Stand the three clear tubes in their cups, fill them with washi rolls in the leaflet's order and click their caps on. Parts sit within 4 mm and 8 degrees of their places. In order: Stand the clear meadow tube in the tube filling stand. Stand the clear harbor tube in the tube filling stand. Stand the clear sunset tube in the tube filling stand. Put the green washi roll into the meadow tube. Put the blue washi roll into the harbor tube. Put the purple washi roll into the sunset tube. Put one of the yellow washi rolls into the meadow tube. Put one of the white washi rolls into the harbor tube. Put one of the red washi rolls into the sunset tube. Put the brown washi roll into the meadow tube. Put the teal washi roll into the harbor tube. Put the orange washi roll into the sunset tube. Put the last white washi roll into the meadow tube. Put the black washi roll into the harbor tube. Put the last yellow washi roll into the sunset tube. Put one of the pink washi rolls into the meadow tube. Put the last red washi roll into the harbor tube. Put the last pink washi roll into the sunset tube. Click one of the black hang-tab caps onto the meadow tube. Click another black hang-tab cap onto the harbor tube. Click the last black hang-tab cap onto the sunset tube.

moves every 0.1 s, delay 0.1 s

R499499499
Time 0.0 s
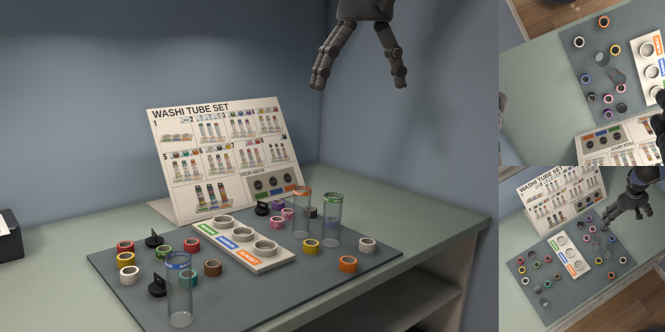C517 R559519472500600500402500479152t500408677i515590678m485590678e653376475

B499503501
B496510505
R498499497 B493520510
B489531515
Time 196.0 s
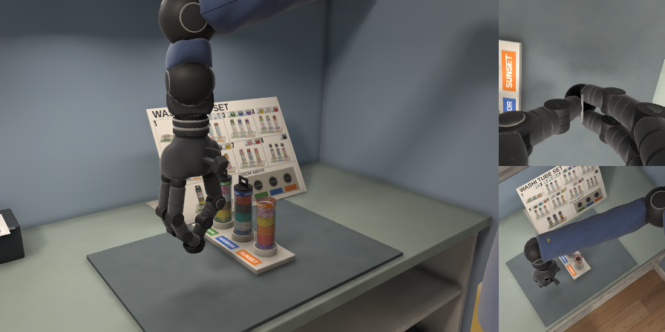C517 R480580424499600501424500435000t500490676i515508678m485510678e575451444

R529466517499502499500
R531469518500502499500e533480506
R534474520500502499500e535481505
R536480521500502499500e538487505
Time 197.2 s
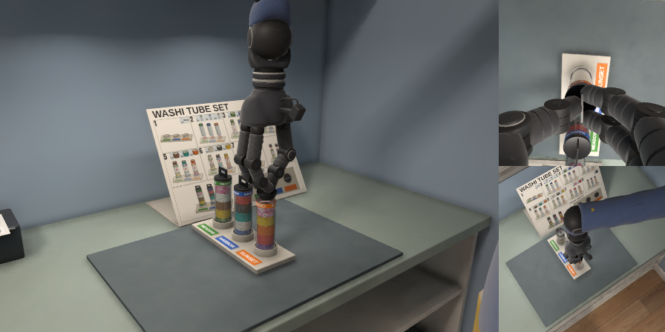C517 R512565445500600499420500440000t500490676i515508678m485510678e611439451

hold
R500499499
R499500499501502500500
R499502498501506500500
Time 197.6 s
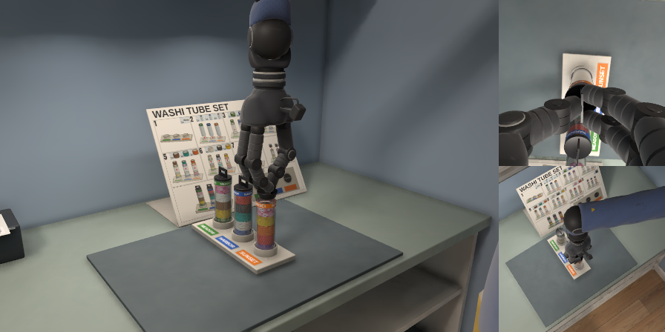C517 R512565446500600500419500441000t500490676i515508678m485510678e611439451

R499503498500506500500
R499504499
R499504499
R499504498
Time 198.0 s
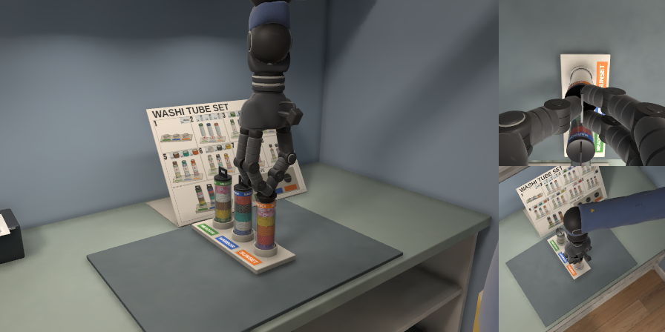C517 R512567446500600500416500446000t500490676i515508678m485510678e611440451

R500504498
R500504498
R500505498
R500508498
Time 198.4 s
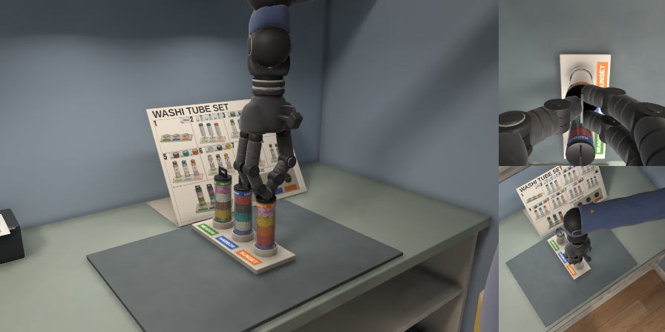C517 R512568445500600500416500446000t500490676i515508678m485510678e611442451

R500510499
R500511499500500500500
R500499498
hold
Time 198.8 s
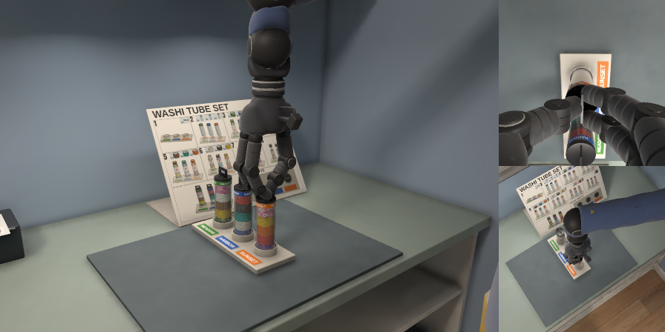C517 R512568445500600500416500446000t500490676i515508678m485510678e611442451

hold
hold
hold
hold
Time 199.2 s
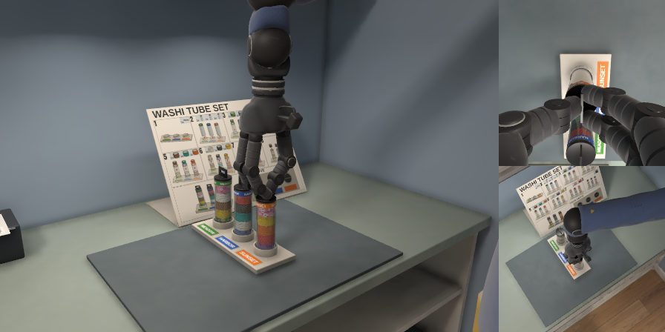C517 R512568446500600500416500446000t500490676i515508678m485510678e611442451

hold
Rt500508496i500493497m500493497
R499499498t500501500i500499500m500499500
Rt500499500i500501500m500501500
Rt500498500i500503500m500503500
Rt500497500i500504500m500504500
Rt500494500i500507500m500506500
